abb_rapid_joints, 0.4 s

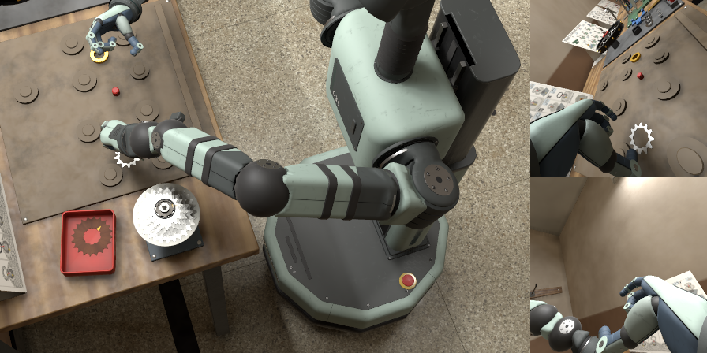R joints 86 77 72 102 -39 -33 -20, 503 -229 1107, 0 100 0, 86 0 50, 37, tips 13 5 95, 13 74 96, 5 36 62, -8 34 55. L joints 115 -6 52 76 23 -11 -46, 542 -133 914, -1 0 -100, -61 80 1, 36, tips 13 -6 94, 13 -73 95, 5 -37 62, -8 -34 56. Torso joints 696. Base. Camera 506 592 2453, -13 -35 -93, -95 31 1
T_ROB_R: MoveAbsJ [85.6,77.0,72.1,102.1,-39.1,-33.0,-20.1], vmax, fine, tool0;
T_ROB_R: g_MoveTo 37.1;
T_ROB_R: Set_thumb [12.6,5.4,95.1];
T_ROB_R: Set_index [13.0,73.8,96.3];
T_ROB_R: Set_middle [5.3,36.4,62.3];
T_ROB_R: Set_ring [-8.1,33.9,55.4];
T_ROB_L: MoveAbsJ [115.0,-6.2,51.5,76.1,23.4,-10.6,-46.0], vmax, fine, tool0;
T_ROB_L: g_MoveTo 36.1;
T_ROB_L: Set_thumb [13.0,-6.1,94.0];
T_ROB_L: Set_index [12.8,-72.8,95.2];
T_ROB_L: Set_middle [4.8,-36.7,62.2];
T_ROB_L: Set_ring [-8.5,-33.9,55.6];
Set_torso [695.6];
Set_base [0.0,0.0,0.0];

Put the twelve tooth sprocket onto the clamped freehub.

T_ROB_R: MoveAbsJ [85.6,76.9,72.1,102.0,-39.0,-32.9,-20.1], vmax, fine, tool0;
T_ROB_R: g_MoveTo 36.8;
T_ROB_R: Set_thumb [12.7,5.3,95.1];
T_ROB_R: Set_index [12.6,73.0,95.9];
T_ROB_R: Set_middle [5.2,36.6,62.0];
T_ROB_R: Set_ring [-8.2,34.0,55.1];
T_ROB_L: MoveAbsJ [113.0,-7.6,50.6,74.3,22.7,-9.6,-46.3], vmax, fine, tool0;
T_ROB_L: g_MoveTo 35.5;
T_ROB_L: Set_thumb [12.9,-6.1,94.0];
T_ROB_L: Set_index [12.9,-72.8,95.2];
T_ROB_L: Set_middle [4.8,-36.7,62.3];
T_ROB_L: Set_ring [-8.5,-33.3,56.0];
Set_base [0.1,0.0,0.0];
